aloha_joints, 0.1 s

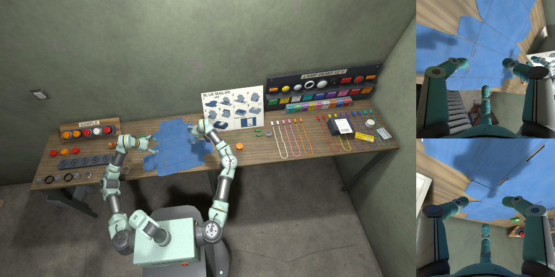R joints 92 25 -79 55 -109 86 79, 717 -140 933, 32 40 -86, -30 90 31, 70, tips 0 -43 147, 37 21 147, -37 21 147. L joints 80 27 -45 82 -144 119 -18, 629 123 992, 30 -42 -86, 83 -32 45, 70, tips 0 43 147, 37 -21 147, -37 -21 147. Torso joints 246. Base. Camera -188 -295 2238, 55 4 -83, -9 -99 -10
[1.396, 0.469, -0.786, 1.439, -2.517, 2.086, -0.321, 0.49, 0.000, 0.043, 0.147, 0.037, -0.021, 0.147, -0.037, -0.021, 0.147, 1.605, 0.434, -1.370, 0.951, -1.900, 1.499, 1.385, 0.49, 0.000, -0.043, 0.147, 0.037, 0.021, 0.147, -0.037, 0.021, 0.147, 0.246, 0.000, 0.000, 0.000]

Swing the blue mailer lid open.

[1.471, 0.451, -0.942, 1.432, -2.575, 2.003, -0.236, 0.49, 0.000, 0.043, 0.147, 0.038, -0.021, 0.147, -0.037, -0.022, 0.147, 1.598, 0.435, -1.369, 0.955, -1.902, 1.492, 1.388, 0.50, 0.000, -0.043, 0.147, 0.037, 0.021, 0.147, -0.037, 0.022, 0.147, 0.250, 0.000, 0.000, 0.000]
